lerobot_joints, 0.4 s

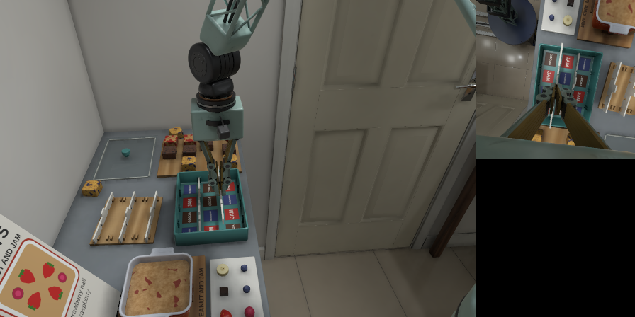R joints 46 39 112 5 32 -142, 520 -492 88, 0 7 -100, 100 2 0, 3. Torso joints 171. Camera 534 184 677, -7 -80 -59, -100 9 0
{"j1.pos": 46.4, "j2.pos": 39.2, "j3.pos": 111.9, "j4.pos": 5.0, "j5.pos": 32.1, "j6.pos": -141.7, "grip.pos": 2, "t1.pos": 171.5}

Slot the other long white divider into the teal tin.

{"j1.pos": 46.2, "j2.pos": 40.1, "j3.pos": 112.9, "j4.pos": 3.5, "j5.pos": 28.7, "j6.pos": -140.3, "grip.pos": 0, "t1.pos": 171.4}
